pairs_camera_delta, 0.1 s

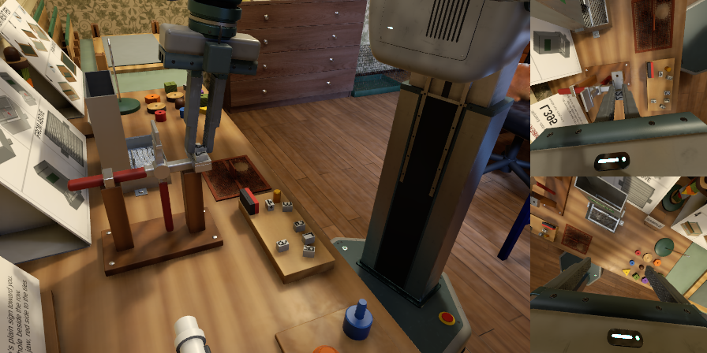R -228 -391 779, -2 84 55, -66 -43 62, 128. L -103 -52 576, -19 86 48, 90 -4 43, 17. Base. Camera 452, 3 -84 -55

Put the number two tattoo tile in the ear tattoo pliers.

R: position x=+0 y=+0 z=+0 rotation rx=+0.0 ry=+0.0 rz=+0.0 | L: position x=-1 y=+3 z=+1 rotation rx=+2.2 ry=+2.8 rz=-4.1 grip=-17 | base forward=+0 left=+0 turn_left=+0.0
